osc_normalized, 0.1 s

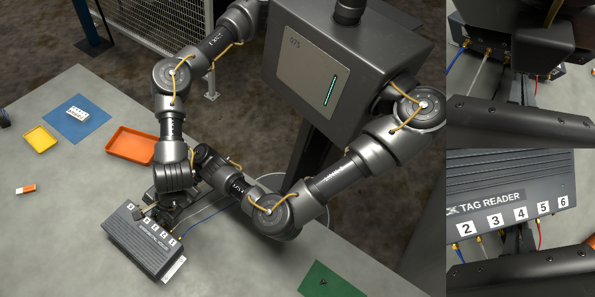R 612 -48 898, 26 -24 -93, 26 -91 31, 8. L 584 -56 898, 87 12 -48, 27 -93 26, 2. Base. Camera 668 385 1786, -34 -48 -81, -82 57 0

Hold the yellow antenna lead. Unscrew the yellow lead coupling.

[0.002, 0.000, -0.004, 0.126, 0.033, -0.003, 0.59, 0.000, 0.000, 0.000, 0.000, 0.000, 0.000, 1.00, 0.000, 0.000, 0.000]
